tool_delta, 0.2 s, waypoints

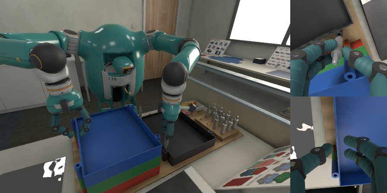R -215 314 352, 6 100 3, 88 -6 46, 16, tips 0 -17 145, 12 16 147, -12 16 147. L 90 362 402, 1 100 5, -4 5 -100, 5, tips 0 12 145, 12 -10 147, -12 -10 146. Base. Camera 516, 1 46 89, 100 -2 0

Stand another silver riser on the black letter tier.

R500500500500500500499t500500500i500500500m500500500 L500499510499501500495t500491496i500508497m500507497
